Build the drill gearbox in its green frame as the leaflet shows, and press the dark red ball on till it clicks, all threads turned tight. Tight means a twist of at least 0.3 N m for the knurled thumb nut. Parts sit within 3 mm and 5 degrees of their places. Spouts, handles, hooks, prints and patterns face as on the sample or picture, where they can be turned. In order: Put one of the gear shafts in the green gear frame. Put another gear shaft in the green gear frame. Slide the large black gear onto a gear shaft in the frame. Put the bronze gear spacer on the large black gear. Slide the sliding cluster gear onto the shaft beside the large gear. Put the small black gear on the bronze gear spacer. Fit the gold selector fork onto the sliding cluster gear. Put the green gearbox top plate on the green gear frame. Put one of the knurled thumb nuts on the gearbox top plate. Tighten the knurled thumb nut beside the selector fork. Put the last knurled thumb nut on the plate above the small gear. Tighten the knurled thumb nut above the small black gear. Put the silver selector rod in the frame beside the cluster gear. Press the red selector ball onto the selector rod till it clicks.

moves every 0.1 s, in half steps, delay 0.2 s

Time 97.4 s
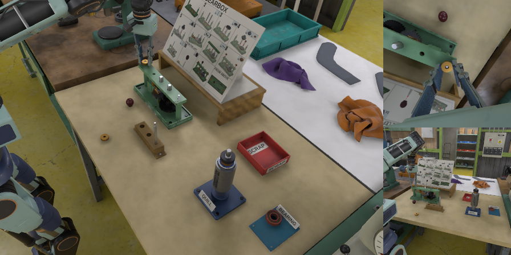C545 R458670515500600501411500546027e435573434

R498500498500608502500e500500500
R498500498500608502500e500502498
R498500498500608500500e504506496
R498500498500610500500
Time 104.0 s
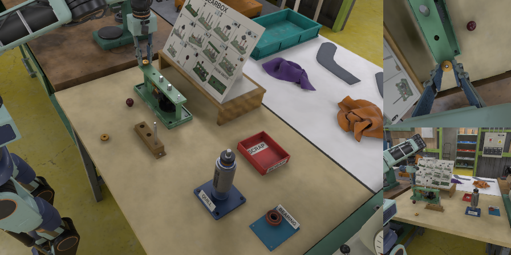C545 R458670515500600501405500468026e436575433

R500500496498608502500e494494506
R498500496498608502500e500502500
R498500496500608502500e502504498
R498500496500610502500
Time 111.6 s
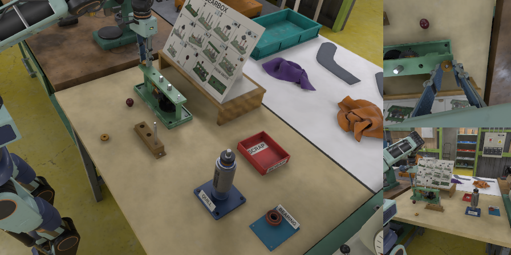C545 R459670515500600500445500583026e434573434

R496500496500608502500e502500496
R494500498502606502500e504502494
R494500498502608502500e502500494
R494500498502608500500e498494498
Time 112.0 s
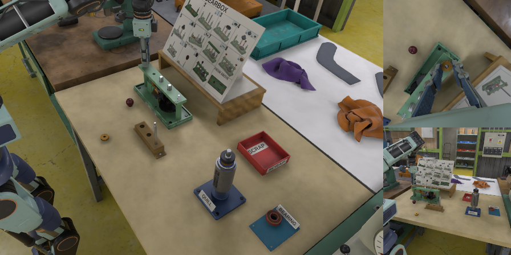C545 R459670515500600500522500597026e435574434

R494500500502608500500e500498496
R494500500502600500500
R496500502500562500500
R496500502500524500500
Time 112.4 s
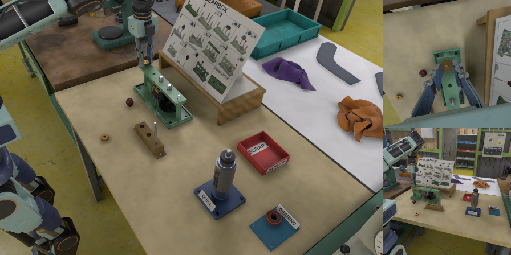C545 R458670514500600500585500552026e435573434

hold
hold
R498500502500498500510
hold
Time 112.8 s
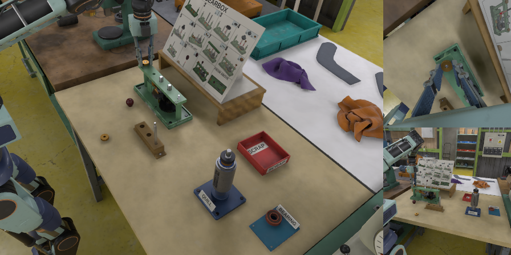C545 R458671514499600500594501534026e434572434

hold
hold
R500500500500492500500
R500500500502452500500
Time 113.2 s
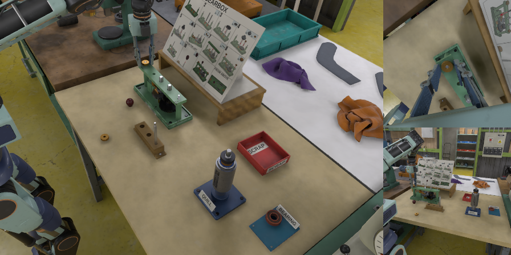C545 R458671514499600500594501535037e434572434

R500500500502408500500
R502500500500388500500
R500500502500384500500
R500500502500384500500
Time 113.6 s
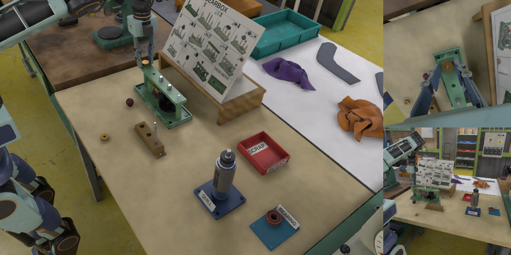C545 R458670514499600501568500573037e436576433

R500502500500382500500
R500502502500384500500
R500500502500382500500
R500500500500384500500
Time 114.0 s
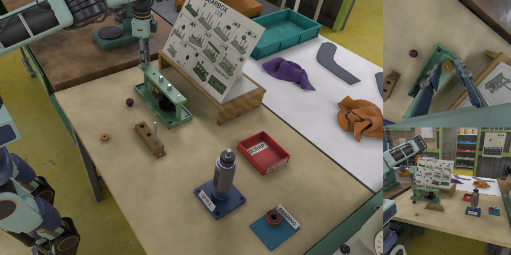C545 R458671515499600500488500599037e439581431

R498500500500384500500
R498500502500382500500
R498500502500384500500
R498500500500382500500e500500498
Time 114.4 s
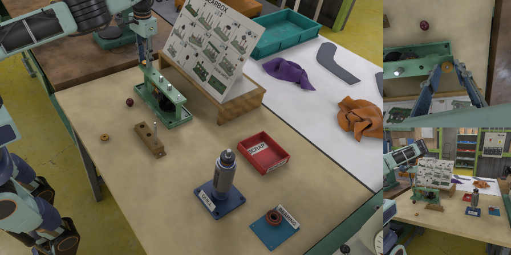C545 R458670515499600500417499555037e440585430

R498502500502384500500
R498500500500382500500e500500498
R498500498500382500500e498494500
R500500500500382500500
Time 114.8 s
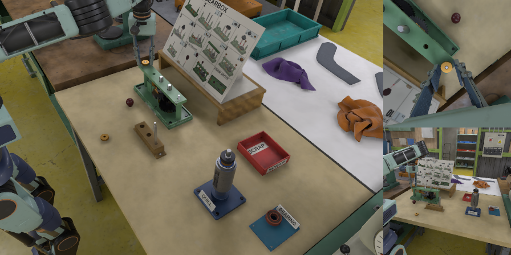C545 R457671515499600501404499471037e440585429

R500500498500384500500e500498498
R500500498500386500500e498492498
R500500498502384500500
R500500500500384500500e500502496
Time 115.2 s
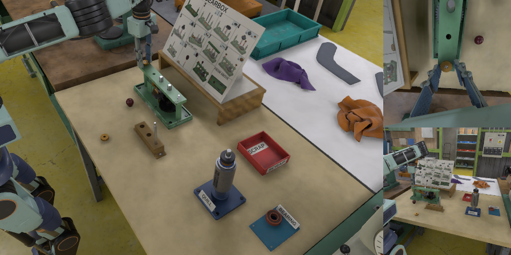C545 R457670515499600500461500408037e440584429

R502500498500384500500e498494500
R500500500500384500500
R500500498500390500500
R502500500502430500500
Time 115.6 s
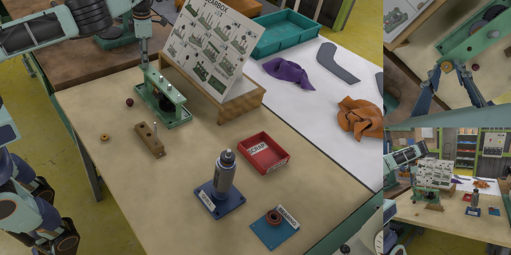C545 R457670514499600500545500410037e440585429

hold
R500500500500496500500
hold
hold
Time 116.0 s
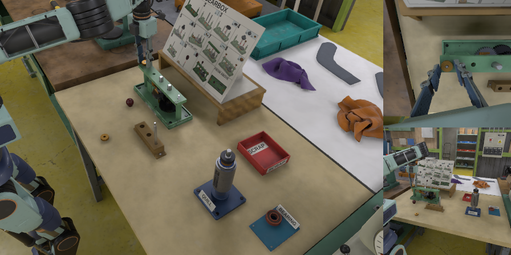C545 R458670514499600501577501437037e441587428

R500500500500502500463
hold
hold
R500500500
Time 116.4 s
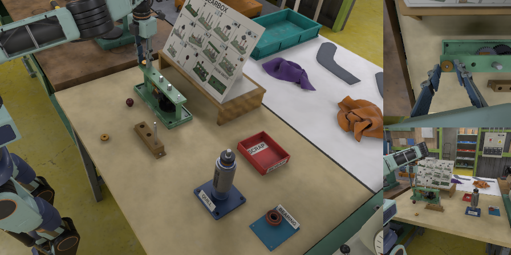C545 R458671514499600500577501436028e441587429

hold
hold
R500500500500506500500
R500500500500544500500
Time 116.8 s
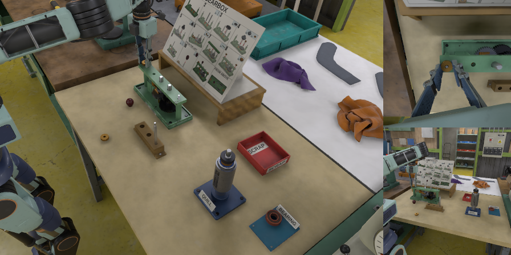C545 R458671514499600500577501436026e441587429

R500500500500586500500
R500500502500606500500
R500500500500606500500
R500500500500608500500
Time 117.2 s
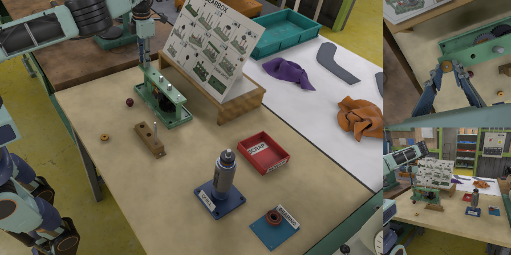C545 R457671514499600500535501406026e440584429

R500498500500606500500
R500498500500608500500
R500498498500610500500
R500498498500608500500
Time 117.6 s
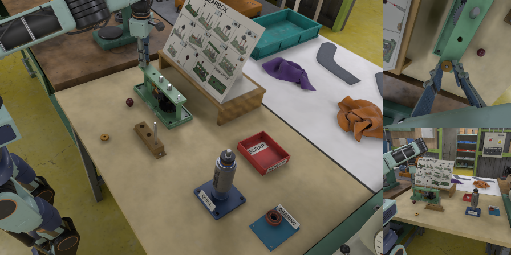C545 R457671515500600501457500410026e439580431

R500498498498608500500
R500498498498608500500e486476512
R500498496500606500500
R500498496500606502500
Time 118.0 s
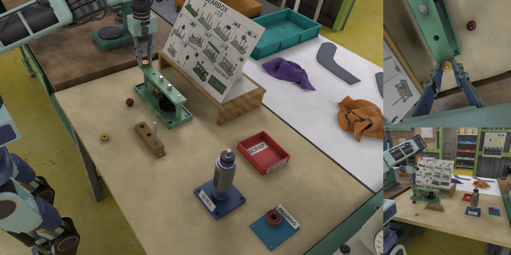C545 R458671515500600501405500469026e436576433

R500498496498608502500e494492506
R498498496498608502500
R498498496500610502500e502502498
R498498496500610502500
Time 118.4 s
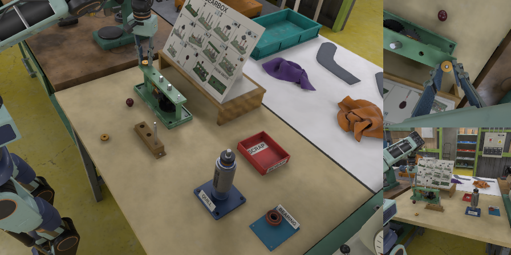C545 R458671515500600501411500546026e435573434

R496498496500608502500e502502498
R496498496500608502500e502502496
R496498496500608502500e504506496
R496498496500608502500
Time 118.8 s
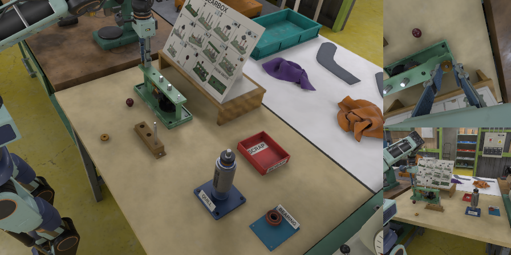C545 R459671515500600500473500596026e435573434

R494500498502606502500e502500496
R494498498502608502500e504502494
R494498498502608502500
R494500500502606500500e500496496
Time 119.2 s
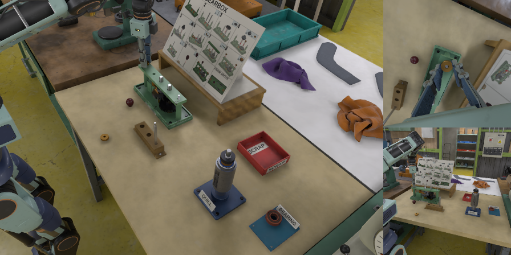C545 R459671514500600500551500586026e435574434

R496498500500600500500
R496498500500564500500
hold
hold
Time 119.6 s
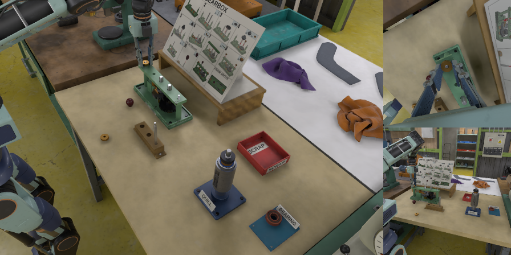C545 R458671514500600500593500536026e434572434

hold
R498498502500500500510
hold
hold
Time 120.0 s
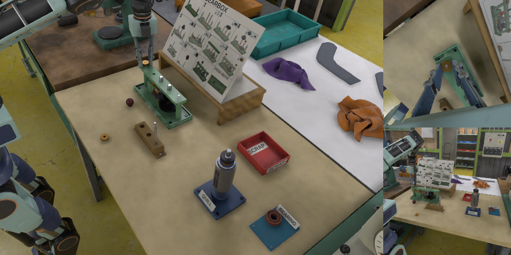C545 R458671514499600500594500535027e434572434

hold
R500502500500474500500
R500502500500428500500
R500500500500394500500
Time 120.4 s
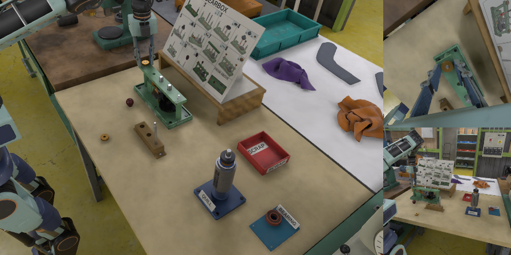C545 R458671514500600500591500541037e434573434

R502500500500384500500
R502500502500384500500
R500502500500384500500
R500500500500384500500
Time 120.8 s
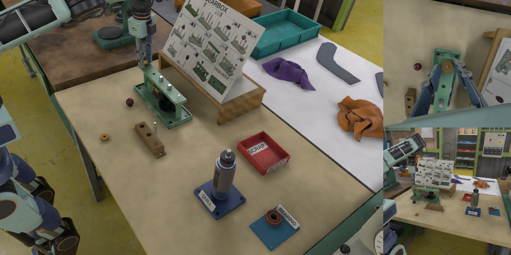C545 R458671515500600500531500595037e437577432

R498500502500384500500
R500500502500382500500
R500502500500384500500
R500500500500382500500
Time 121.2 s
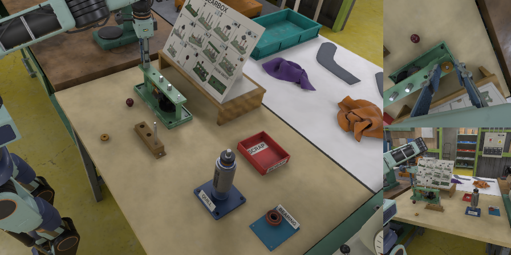C545 R458671515500600500448499585037e439582431

R498500500500384500500
R498500502500384500500e500502500
R498502500500382500500
R498500500500384500500
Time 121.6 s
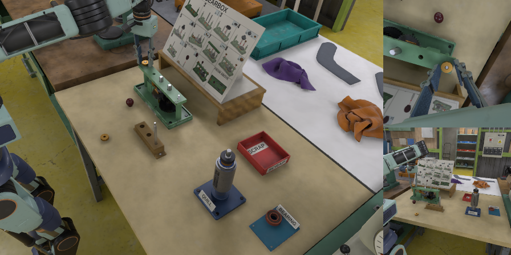C545 R458671515499600500401499514037e440585430

R498500498500384500500e500498500
R498500500500384500500
R498498500500382500500
R500500498500382500500e498494500
